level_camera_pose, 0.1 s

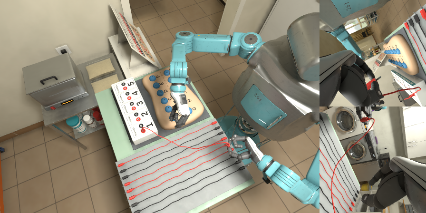R 36 771 308, -39 83 -39, 46 -19 -87, 14, tips 15 26 124, 15 67 125, 6 43 74. L 248 793 213, -91 36 19, -19 1 -98, 1, tips 18 -34 107, 19 -56 108, 6 -45 63. Base. Camera 1896, -3 89 45, 100 3 0
R509693327461583461546481413014t500500500i500500500m500500500 L562698303409536519481501402001t500500500i500500500m500500500 B500500500

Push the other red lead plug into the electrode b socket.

R522688323463586465544483412014i499500500 L562698303409536519481501402000t500488494i503512491m500500501
